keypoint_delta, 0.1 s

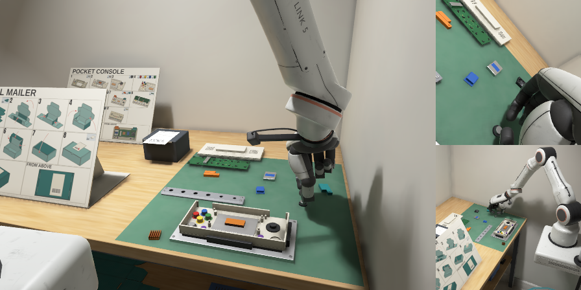R 191 370 615, 15 99 1, 13 -3 99, 3, tips 24 49 154, 26 85 157, 9 62 106, -14 57 94, -31 55 85. Base. Camera 1199, -1 36 93, 100 4 0

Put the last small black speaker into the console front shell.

R499518499501500505500501496t500501500i500500500m500500500r500500500l500500500
